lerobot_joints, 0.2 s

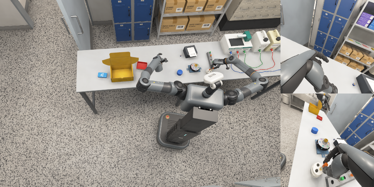R joints 73 78 -94 92 -43 44 115, 533 -187 1010, -9 4 -100, 37 93 0, 0, tips 16 35 123, 24 56 124, 6 44 63, -13 42 57. L joints 77 125 -97 132 -138 17 -46, 489 344 1100, 55 -59 -59, -67 -74 11, 53, tips 17 1 123, 28 -93 125, 6 -44 75, -13 -40 67. Torso joints 739. Base. Camera -555 450 2639, 38 3 -93, 17 -98 3
{"right_j1.pos": 72.6, "right_j2.pos": 77.8, "right_j3.pos": -93.5, "right_j4.pos": 92.3, "right_j5.pos": -42.7, "right_j6.pos": 44.1, "right_j7.pos": 115.3, "right_grip.pos": 0, "right_thumb_x.pos": 15.6, "right_thumb_y.pos": 34.6, "right_thumb_z.pos": 123.1, "right_index_x.pos": 24.3, "right_index_y.pos": 56.4, "right_index_z.pos": 124.5, "right_middle_x.pos": 5.6, "right_middle_y.pos": 44.0, "right_middle_z.pos": 63.2, "right_ring_x.pos": -13.5, "right_ring_y.pos": 42.3, "right_ring_z.pos": 57.0, "left_j1.pos": 77.1, "left_j2.pos": 125.4, "left_j3.pos": -97.1, "left_j4.pos": 131.6, "left_j5.pos": -137.7, "left_j6.pos": 17.5, "left_j7.pos": -46.1, "left_grip.pos": 55, "left_thumb_x.pos": 16.6, "left_thumb_y.pos": 1.1, "left_thumb_z.pos": 123.4, "left_index_x.pos": 27.8, "left_index_y.pos": -93.0, "left_index_z.pos": 124.9, "left_middle_x.pos": 5.6, "left_middle_y.pos": -43.7, "left_middle_z.pos": 75.0, "left_ring_x.pos": -13.1, "left_ring_y.pos": -40.3, "left_ring_z.pos": 67.0, "t1.pos": 739.2, "forward.pos": 0.0, "left.pos": 0.0, "turn_left.pos": 0.0}

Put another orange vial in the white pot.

{"right_j1.pos": 70.7, "right_j2.pos": 76.8, "right_j3.pos": -93.6, "right_j4.pos": 91.8, "right_j5.pos": -42.3, "right_j6.pos": 43.5, "right_j7.pos": 113.4, "right_grip.pos": 0, "right_thumb_x.pos": 21.4, "right_thumb_y.pos": 52.9, "right_thumb_z.pos": 116.9, "right_index_x.pos": 23.3, "right_index_y.pos": 38.1, "right_index_z.pos": 116.4, "right_middle_x.pos": 5.6, "right_middle_y.pos": 44.1, "right_middle_z.pos": 63.1, "right_ring_x.pos": -13.4, "right_ring_y.pos": 42.3, "right_ring_z.pos": 56.9, "left_j1.pos": 77.1, "left_j2.pos": 125.3, "left_j3.pos": -97.1, "left_j4.pos": 131.5, "left_j5.pos": -137.8, "left_j6.pos": 17.5, "left_j7.pos": -46.0, "left_grip.pos": 55, "left_thumb_x.pos": 16.5, "left_thumb_y.pos": 0.9, "left_thumb_z.pos": 123.5, "left_index_x.pos": 27.8, "left_index_y.pos": -93.2, "left_index_z.pos": 124.9, "left_middle_x.pos": 5.6, "left_middle_y.pos": -43.8, "left_middle_z.pos": 74.4, "left_ring_x.pos": -13.0, "left_ring_y.pos": -40.6, "left_ring_z.pos": 67.4, "t1.pos": 739.2, "forward.pos": 0.0, "left.pos": 0.0, "turn_left.pos": 0.0}
